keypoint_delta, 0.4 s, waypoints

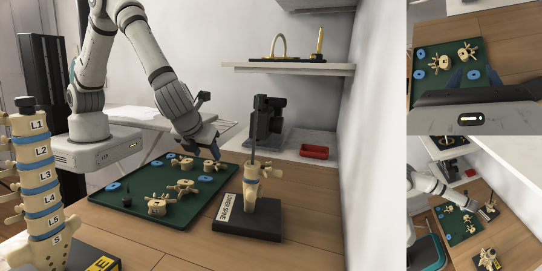R 14 251 689, 34 75 57, 86 0 -51, 55. Camera 1163, 0 28 96, 100 -1 0

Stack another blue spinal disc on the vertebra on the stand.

R502566505489500500493501508
